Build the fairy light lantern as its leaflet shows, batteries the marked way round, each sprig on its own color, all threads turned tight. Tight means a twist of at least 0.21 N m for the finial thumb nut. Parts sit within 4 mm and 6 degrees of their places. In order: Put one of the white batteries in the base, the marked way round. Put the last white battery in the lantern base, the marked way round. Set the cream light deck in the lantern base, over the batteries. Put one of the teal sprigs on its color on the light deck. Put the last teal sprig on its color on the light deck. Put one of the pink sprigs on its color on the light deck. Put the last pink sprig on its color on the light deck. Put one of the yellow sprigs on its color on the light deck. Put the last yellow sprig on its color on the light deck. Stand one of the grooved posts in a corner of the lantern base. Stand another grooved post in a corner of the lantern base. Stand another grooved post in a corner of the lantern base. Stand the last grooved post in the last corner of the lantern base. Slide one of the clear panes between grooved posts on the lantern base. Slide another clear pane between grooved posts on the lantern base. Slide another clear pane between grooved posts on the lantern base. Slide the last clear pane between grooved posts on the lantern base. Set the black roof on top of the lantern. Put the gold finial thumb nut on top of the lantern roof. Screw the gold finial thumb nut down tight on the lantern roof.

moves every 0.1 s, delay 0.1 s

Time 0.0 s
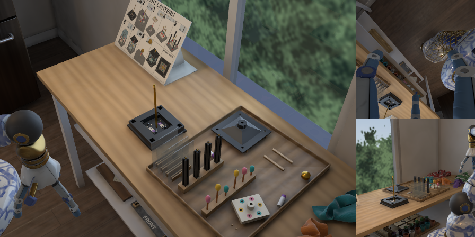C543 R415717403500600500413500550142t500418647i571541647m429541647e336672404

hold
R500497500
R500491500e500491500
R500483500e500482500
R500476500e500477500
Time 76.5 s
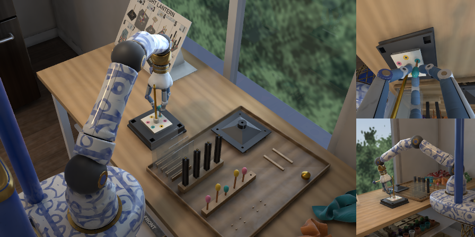C543 R481765544496597476599500485018t500483647i515508646m485508647e462669488

Rm497502500
Ri501501501
hold
hold
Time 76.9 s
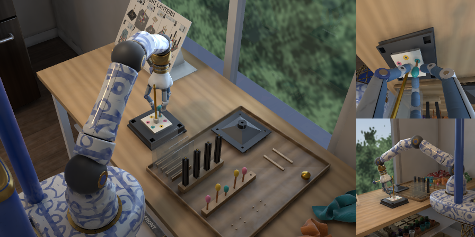C543 R481765544496597476599500485025t500479647i518510646m482510647e462669488

R500495500
R500489500t500499500i501501500m499501500
R501486500
R502486500
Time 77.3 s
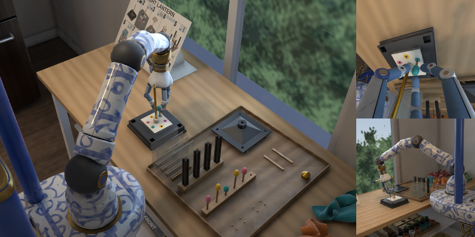C543 R481762544496597477599500485027t500478647i519510647m481511647e462668488

R509485500501498501500
R518482500502495501500
R529476495503492501500
R536471490504489501500
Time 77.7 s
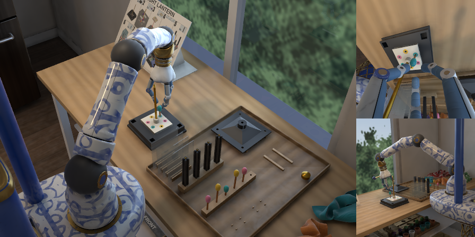C543 R485756544496597478599501489028t500478647i519511647m481511647e463667486

R540470482505486501500
R542471476505485501500
R541474469506484501500
R539477464506483501500
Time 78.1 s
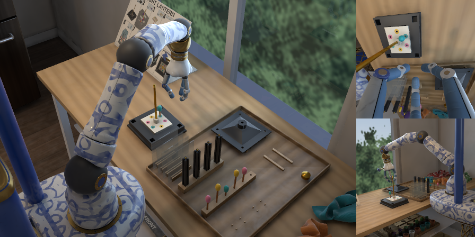C543 R503743536498599485599503510028t500478647i519511647m481511647e469658473

R537481459506482500500
R534484457506482500500
R532488455506481500500
R530491452506481499500
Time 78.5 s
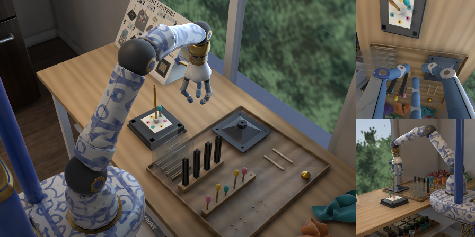C543 R516736521501600493594502533028t500478647i519511647m481511647e471651461

R527495451505481499500
R524498449505481498500
R522502448505481498500
R520505447505481497500
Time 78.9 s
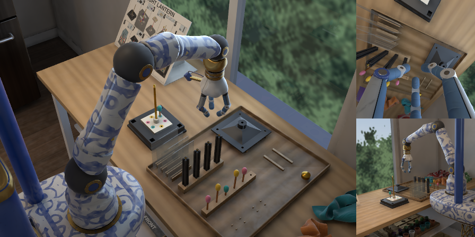C543 R528734500503600502581496558028t500478647i519511647m481511647e470644446

R517510447506482497500
R515514446505482497500
R512518446505482497500
R509522448505483496500
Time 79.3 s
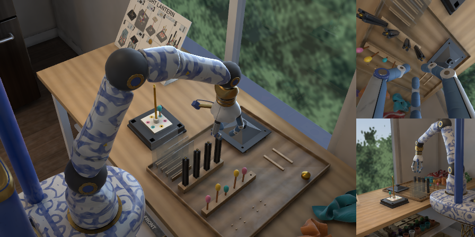C543 R535738478505599512563488577028t500478647i519511647m481511647e468641435

R504529451504484496500
R500533456503485496500
R498534465503488496500
R497531475502491496500e512505482
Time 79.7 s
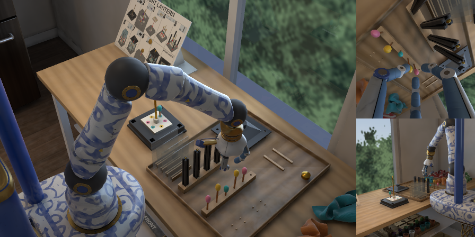C543 R537749458507598520542479588028t500478647i519511647m481511647e469641426

R496523486501494498500e511505487
R498514493501496499500
R499507498
R500503500
